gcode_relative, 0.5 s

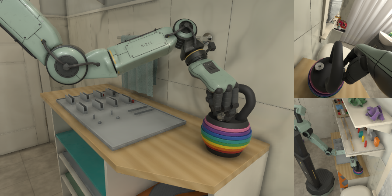R 243 -659 135, 11 -17 -98, -84 -55 0, 9, tips 18 37 148, 21 76 150, 8 54 76, -13 52 67. Base. Camera -331 -515 345, 95 13 -29, 14 -99 1

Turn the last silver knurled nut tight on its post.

G91 G1 X0.0 Y0.0 Z0.0 A0.0 B0.0 C0.0 S9.7
M100 (thumb) -9.4 -26.1 8.3
M100 (index) -3.5 24.7 8.2
